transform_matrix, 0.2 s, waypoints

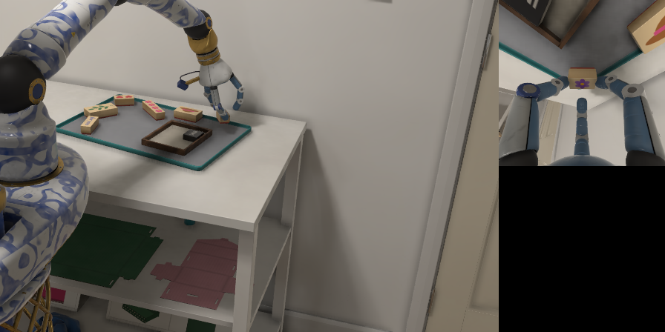R 680 -251 846, 18 -31 -93, 98 5 17, 40, tips 0 -30 147, 26 16 147, -20 12 145. Base. Camera -1056 -677 1562, 88 18 -44, 23 -97 7
matrix: 0.002 0.983 0.182 0.680 0.950 0.055 -0.307 -0.251 -0.312 0.174 -0.934 0.846; gripper: 0.040; thumb: 0.000 -0.030 0.147; index: 0.026 0.016 0.147; middle: -0.020 0.012 0.145
base: 0.000 0.000 0.000

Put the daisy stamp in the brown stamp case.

matrix: -0.293 0.924 0.245 0.663 0.911 0.348 -0.223 -0.231 -0.291 0.157 -0.944 0.861; gripper: 0.026; thumb: 0.000 -0.025 0.146; index: 0.021 0.011 0.145
base: 0.000 0.000 0.001
